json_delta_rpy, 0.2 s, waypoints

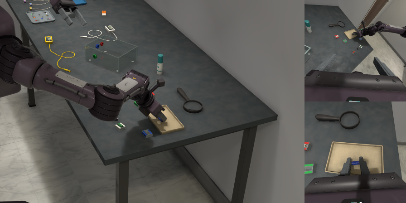R 635 -246 26, 60 -1 -80, -1 -100 0, 23. L 485 158 309, 20 -78 -60, -77 -50 39, 110. Camera -399 -1550 1172, 51 67 -54, 81 -58 4

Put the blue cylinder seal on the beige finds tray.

{"right": {"position": {"x": 0.0, "y": 0.4, "z": -1.8}, "rotation": {"roll": 0.0, "pitch": -0.1, "yaw": 0.0}, "grip": 0.17}, "left": {"position": {"x": -0.2, "y": 0.0, "z": 0.1}, "rotation": {"roll": 0.0, "pitch": -0.1, "yaw": 0.0}}}
